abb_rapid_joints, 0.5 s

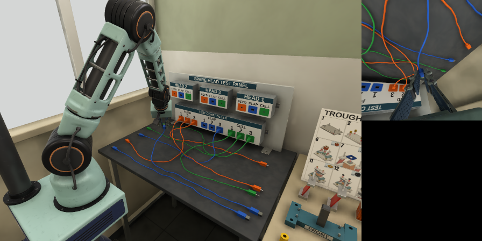R joints 31 30 45 123 -13 6 -23, 543 155 117, 43 37 -82, -64 77 1, 13. Torso joints 373. Base. Camera -134 -508 570, 71 57 -41, 62 -79 -3
MoveAbsJ [31.1,30.0,45.3,123.1,-12.7,5.6,-22.9], vmax, fine, tool0;
g_MoveTo 12.8;
Set_torso [373.2];
Set_base [0.0,0.0,0.0];

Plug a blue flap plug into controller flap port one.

MoveAbsJ [14.8,29.2,22.2,113.4,-7.0,5.6,-10.1], vmax, fine, tool0;
g_MoveTo 0.0;
Set_base [0.2,0.0,0.0];
